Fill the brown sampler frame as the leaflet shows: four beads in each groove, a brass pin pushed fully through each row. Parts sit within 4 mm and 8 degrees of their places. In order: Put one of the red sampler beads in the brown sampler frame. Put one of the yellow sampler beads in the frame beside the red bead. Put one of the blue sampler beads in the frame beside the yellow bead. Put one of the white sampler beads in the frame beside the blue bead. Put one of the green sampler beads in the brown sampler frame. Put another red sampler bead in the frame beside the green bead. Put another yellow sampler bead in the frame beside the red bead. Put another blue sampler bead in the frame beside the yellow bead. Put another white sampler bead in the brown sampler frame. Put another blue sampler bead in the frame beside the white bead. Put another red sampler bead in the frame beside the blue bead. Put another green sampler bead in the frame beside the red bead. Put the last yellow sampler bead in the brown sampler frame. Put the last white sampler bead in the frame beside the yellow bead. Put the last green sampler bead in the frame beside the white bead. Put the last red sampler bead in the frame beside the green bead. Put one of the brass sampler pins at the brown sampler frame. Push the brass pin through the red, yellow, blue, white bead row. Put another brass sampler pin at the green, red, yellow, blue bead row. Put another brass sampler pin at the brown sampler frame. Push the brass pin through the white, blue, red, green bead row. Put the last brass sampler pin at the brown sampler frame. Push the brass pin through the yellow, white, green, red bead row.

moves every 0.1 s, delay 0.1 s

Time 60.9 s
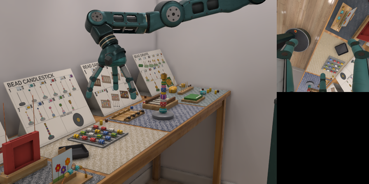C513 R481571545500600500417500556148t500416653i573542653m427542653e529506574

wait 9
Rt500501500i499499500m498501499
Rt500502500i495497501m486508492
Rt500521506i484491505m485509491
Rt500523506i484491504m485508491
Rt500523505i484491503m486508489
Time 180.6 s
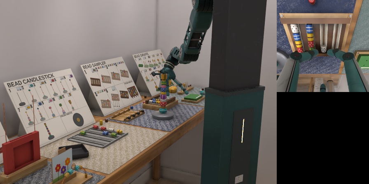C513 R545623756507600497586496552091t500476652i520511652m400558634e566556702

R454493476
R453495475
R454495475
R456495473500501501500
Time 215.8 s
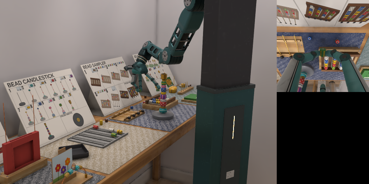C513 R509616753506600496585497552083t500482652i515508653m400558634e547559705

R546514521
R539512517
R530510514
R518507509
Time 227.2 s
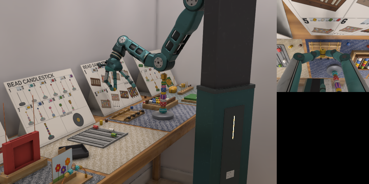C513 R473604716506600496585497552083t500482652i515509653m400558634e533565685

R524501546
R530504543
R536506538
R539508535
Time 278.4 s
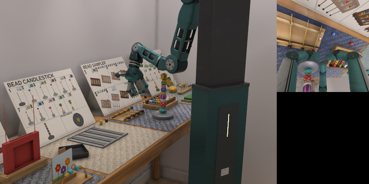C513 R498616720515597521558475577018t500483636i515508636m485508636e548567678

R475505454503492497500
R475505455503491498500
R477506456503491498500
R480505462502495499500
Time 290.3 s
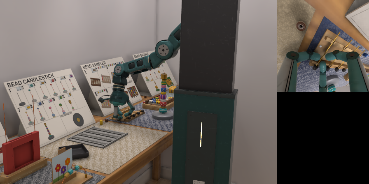C513 R483638691516595528546468583012t500486636i513507637m488507636e535547664

Rt500504500i496497500m504498500
Rt500504500i496497500m504498500
Rt500504500i496497500m504498500
Rt500504500i495497500m504498500
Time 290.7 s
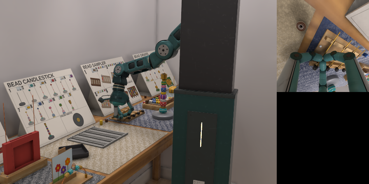C513 R483638691516595528546468583003t500490636i508505637m491505636e535547664

Rt500499500m504497500
Rt500501499i498499498m502499498
Rt500503497i495497495m504497495
R500495500t500506497i494497495m506497495
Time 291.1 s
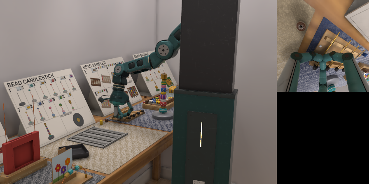C513 R483638691516595528546468583001t500491637i507504637m492504637e535547664

R500484500t500505498m505497496
R502473502m506497496
R505465506t500505497i493496495m506496495
R513469516
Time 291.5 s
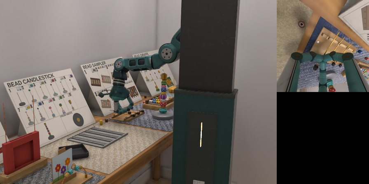C513 R484630691516595528546468583000t500491637i507504637m492504637e539551662

R523483529501500500500
R530494538
R532498541t500506496i492495494m508495494
R532498541
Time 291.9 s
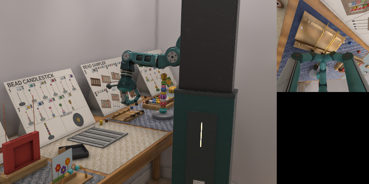C513 R494623704515595529546468583000t500491637i507504637m492504637e547555665

R533499540t500507495i491495492m509495492
R533499539
R534500537
R536500535
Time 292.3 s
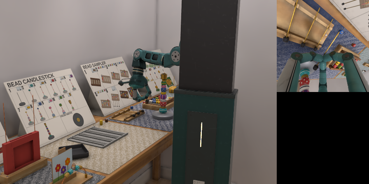C513 R508622721515595528546468583000t500491637i507504637m492504637e553556672

R538501534
R541501530
R544502524
R543502516
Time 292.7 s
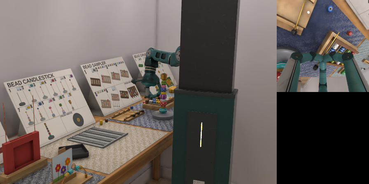C513 R526623735515595528546468583000t500491637i507504637m492504637e560556678

R537501507
R526501501
R515501499
R506500500
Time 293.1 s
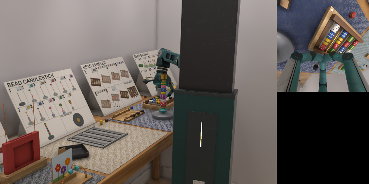C513 R540624738515595529546468583000t500491637i507504637m492504637e568559677

R502500500
hold
hold
R500500500500499500500
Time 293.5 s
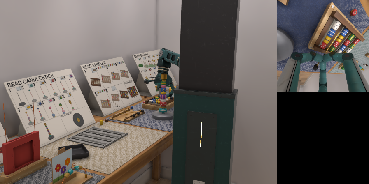C513 R541624738515595529546467583000t500491637i507504637m492504637e569559676

hold
hold
R508500500
R518501499
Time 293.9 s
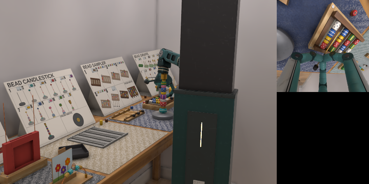C513 R541624738515595529545467583000t500491637i507504637m492504637e569559676

R529501494
R536502488500501500500
R539503479
R535506474
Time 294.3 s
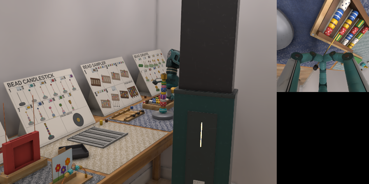C513 R556625732515595529546468583000t500491637i507504637m492504637e577564668

R520515481
R505523493500501499500
R498519500
R497510502500500499500
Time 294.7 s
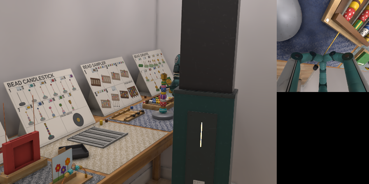C513 R561632727516595529546467583000t500491637i507504637m492504637e580566663

R498504502
hold
hold
hold
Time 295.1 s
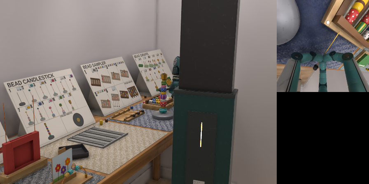C513 R561633728516594529546467583000t500491637i507504637m492504637e579566663

hold
hold
R499500501
R499500503
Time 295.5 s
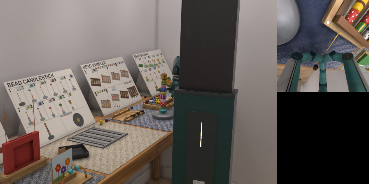C513 R560633728516594529546467583000t500491637i507504637m492504637e579566663

R498500503
R497500503
R496500502
R496500502
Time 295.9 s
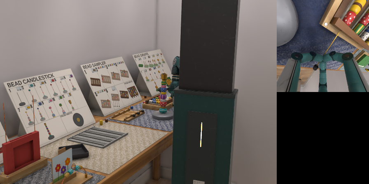C513 R559633729516594529546467583000t500491637i507504637m492504637e579565665

R496500502
R495500502
R495499502
R495499503
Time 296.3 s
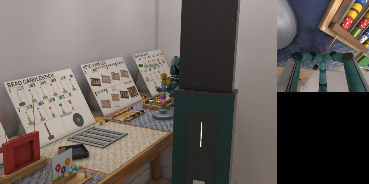C513 R557633730516594529546467583000t500491637i507504637m492504637e578565666

R495500503
R495500503
R495500502
R495500502t500505497i493496495m507496495
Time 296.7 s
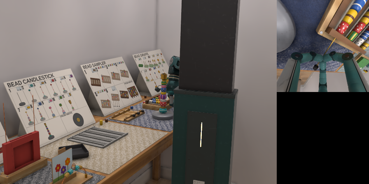C513 R555633731516594529546467583000t500491637i507504637m492504637e577564668

R495500503t500504498i495497496m505497496
R495500503
R495500503
R495500503t500505497i494496495m506496495
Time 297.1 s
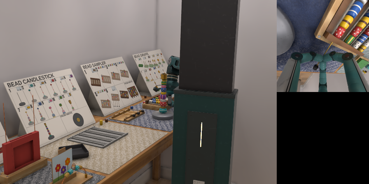C513 R553633732516594529546467583000t500491637i507504637m492504637e576563669

R495500503
R495500502
R495500502t500506496i493496494m507496494
R495500503i492495494m508495494
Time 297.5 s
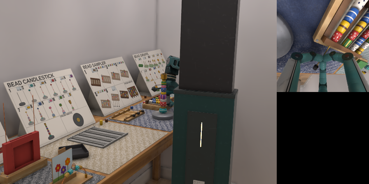C513 R551633734516594529546467583000t500491637i507504637m492504637e574562671

R495500503t500507496i491495493m509495493
hold
hold
hold
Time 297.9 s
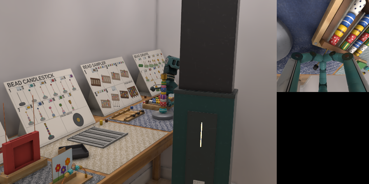C513 R549633734516594529546467583000t500492637i507504637m492504637e573562673

Rt500507495i491495492m509495492
Rt500502497i496498495m504498495
Rt500495499i503502498m497502498
Rt500492500i508504499m493504499
Rt500491501i509505500m492504500
Rt500495501
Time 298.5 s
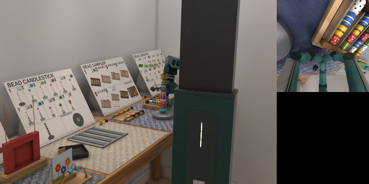C513 R549633735516594529546467583010t500486636i511506635m489506636e573562673

Ri503502501m498501501
hold
R500498500
R500495498i499500500
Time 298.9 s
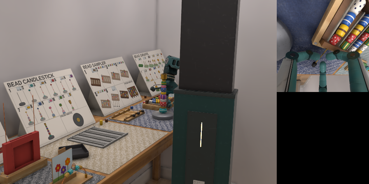C513 R549633734516594529546467583018t500483637i515509636m485509637e573562673

R500491497
R502489498
R504489500
R504494500
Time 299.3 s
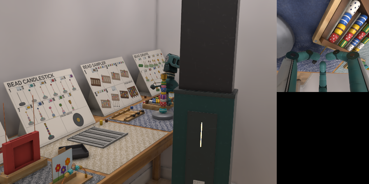C513 R550630734516594529546467583018t500483637i515509636m485508637e574562671

hold
R500500500
hold
R502500498499501502500t500504500i497498500m504498500
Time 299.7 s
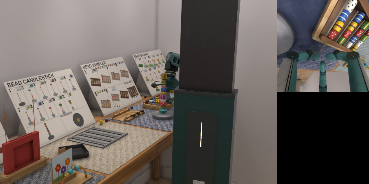C513 R551628734516594529546467583018t500483637i515509636m485508637e574563671

R509502492497506506500t500505500i496498500m505497500
R517503486495511509500t500505500i496498500
R523505485495513510500t500505500i496498500m505497500
R525508487495513510500t500505500i496498500m505497500
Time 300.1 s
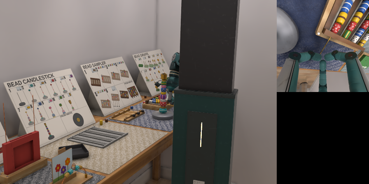C513 R555629730509597522557476578008t500488637i511507636m490506637e578564668

R521513490495513510500t500505500i496498500m505497500
R513517494495513511500t500505500i496497500m504497500
R506519498494513511500i495497500m503498499
R501518501494513510500t500502498i498499498m503498497
